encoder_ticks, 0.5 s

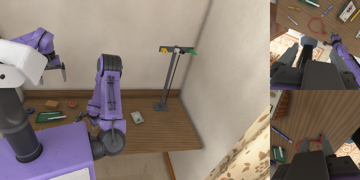R joints 137 11 5 124 108 8 -45, 443 -222 101, 17 7 -98, -93 -31 -19, 37. L joints 132 1 76 66 92 119 -157, 482 -60 466, 0 0 -100, 0 -100 0, 94. Torso joints 818. Base. Camera -275 -143 986, 70 -34 -63, -36 -93 10
3609,2171,2110,3464,3274,2139,1534,37,3545,2057,2918,2801,3092,3398,258,94,818,0,0,2048

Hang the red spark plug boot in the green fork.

3538,2218,2241,3407,3315,2386,1418,37,3545,2054,2918,2799,3092,3398,258,94,818,0,0,2048
